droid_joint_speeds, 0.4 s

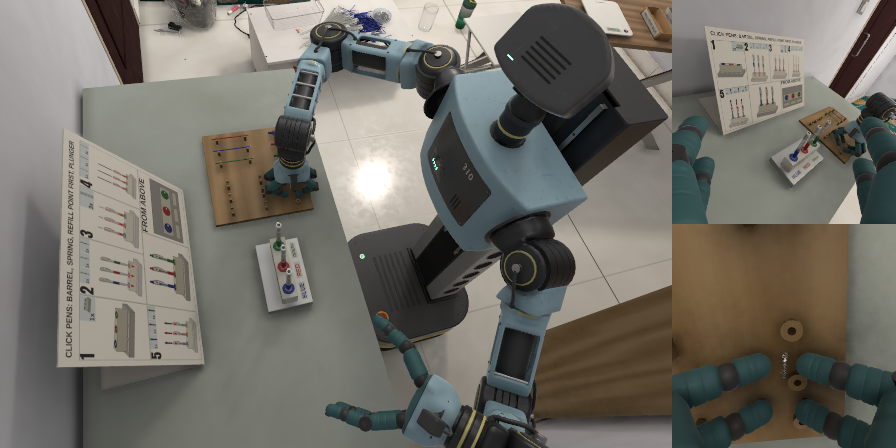R joints 71 48 -76 115 -102 94 72, 420 -154 4, 0 2 -100, -99 12 0, 15, tips 18 -16 109, 19 16 109, -19 16 109, -19 -16 109. L joints 21 45 37 117 -77 93 -91, 434 321 306, 61 -73 -30, -66 -68 32, 112, tips 19 66 131, 19 -66 131, -19 -66 131, -19 66 131. Torso joints 539. Base. Camera 556 362 875, -23 -41 -88, -96 27 12

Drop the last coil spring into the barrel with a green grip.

[-0.01, 0.00, -0.01, 0.00, -0.01, -0.01, 0.00, 0.86, 0.000, 0.000, 0.000, 0.000, 0.000, 0.000, 0.000, 0.000, 0.000, 0.000, 0.000, 0.000, 0.00, 0.00, 0.00, 0.00, 0.00, 0.00, 0.00, 0.00, 0.000, 0.000, 0.000, 0.000, 0.000, 0.000, 0.000, 0.000, 0.000, 0.000, 0.000, 0.000, 0.000, 0.000, 0.000, 0.000]
